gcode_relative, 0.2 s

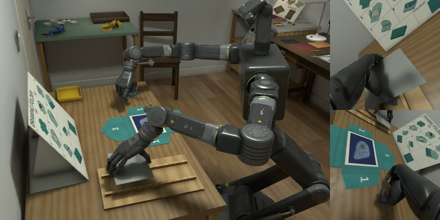R 610 -33 48, 0 0 -100, 19 98 0, 17, tips 17 24 106, 17 69 108, 6 44 74, -10 40 66, -22 39 60. L 501 463 55, 3 -2 -100, -91 -42 -2, 96, tips 15 24 116, 21 -116 119, 4 -115 120, -13 -116 117, -27 -103 103. Base. Camera 294 1321 783, 9 -86 -50, -99 -11 2

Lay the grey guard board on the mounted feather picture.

T1 G91 G1 X0.0 Y0.0 Z0.0 A0.0 B0.0 C0.0 S17.6
T2 G91 G1 X-0.5 Y-36.4 Z3.9
